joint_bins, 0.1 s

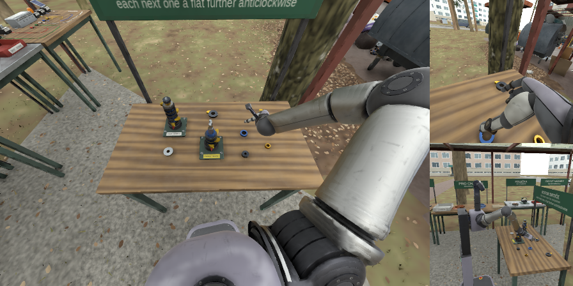R joints 138 41 6 117 26 44 7, 551 -282 128, 59 29 -75, 44 -90 -1, 50, tips 12 -3 104, 12 81 105, 5 37 62, -8 34 55. Torso joints 817. Base. Head -11 57. Camera 120 -15 627, 54 -10 -84, -19 -98 0

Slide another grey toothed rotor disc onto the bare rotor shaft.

120 135 128 110 121 114 128 157 128 128 128 128 128 128 128 128 128 128 128 128 128 128 128 128 128 128
